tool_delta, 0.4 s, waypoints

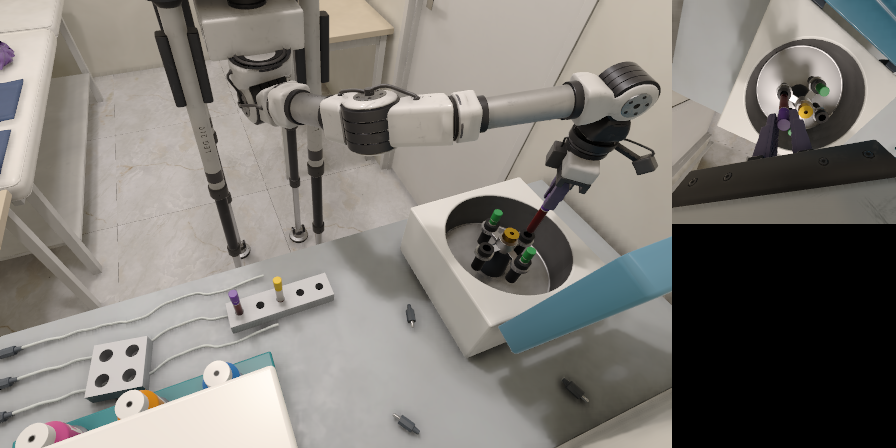R 423 509 491, 0 100 0, -40 0 -91, 17. Base. Camera 775, 2 77 64, 100 -3 0

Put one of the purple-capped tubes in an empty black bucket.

R501500509500500500494 B500500500
